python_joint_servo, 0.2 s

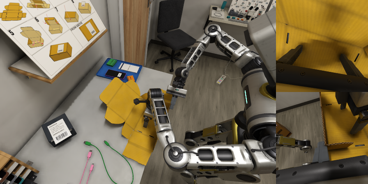R joints 103 41 -129 115 -53 21 -53, 373 -37 53, -1 69 -72, 100 1 -1, 0. L joints 70 20 -79 84 -111 91 -119, 482 60 19, 5 0 -100, -1 -100 0, 109. Torso joints 382. Base. Camera 410 525 770, 20 -63 -75, -94 -35 5
right.servo_j([1.795, 0.719, -2.257, 2.006, -0.917, 0.363, -0.924])
right.gripper.move(0.000)
left.servo_j([1.226, 0.347, -1.377, 1.465, -1.944, 1.586, -2.068])
left.gripper.move(0.109)
torso.move(0.382)
base.move(0.000, 0.000, 0.000)

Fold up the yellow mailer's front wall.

right.servo_j([1.793, 0.610, -2.203, 1.850, -0.882, 0.466, -0.915])
left.servo_j([1.202, 0.336, -1.391, 1.449, -1.953, 1.560, -2.050])
left.gripper.move(0.110)
torso.move(0.381)
